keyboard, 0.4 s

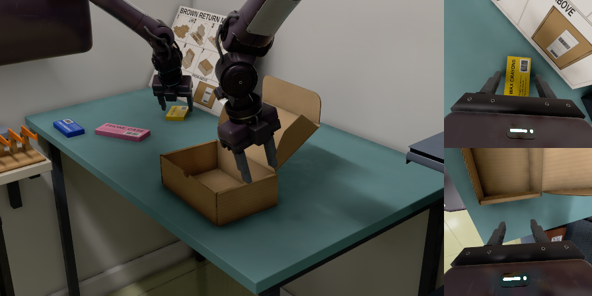R 64 504 1051, 21 97 14, 81 -25 53, 54. L -148 604 1707, 6 85 53, 99 1 -13, 73. Base. Camera 635, -1 40 92, 100 2 0

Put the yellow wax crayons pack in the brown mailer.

L> f12 x5
